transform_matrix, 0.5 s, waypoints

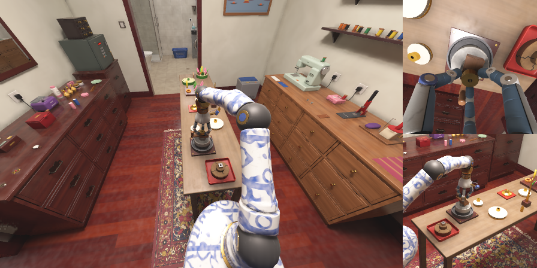R 585 132 939, -1 1 -100, -99 13 1, 36, tips 0 -26 146, 22 13 146, -23 13 146. Base. Head -1 46. Camera -11 149 1508, 71 -1 -70, -2 -100 0
matrix: -0.132 -0.991 -0.006 0.585 -0.991 0.132 0.008 0.132 -0.007 0.007 -1.000 0.939; gripper: 0.036; thumb: 0.000 -0.026 0.146; index: 0.022 0.013 0.146; middle: -0.023 0.013 0.146
base: 0.000 0.000 0.000
head: -0.019 0.803

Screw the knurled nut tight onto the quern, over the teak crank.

matrix: 0.348 -0.938 -0.003 0.584 -0.937 -0.348 0.011 0.132 -0.011 -0.001 -1.000 0.939; middle: -0.022 0.013 0.146
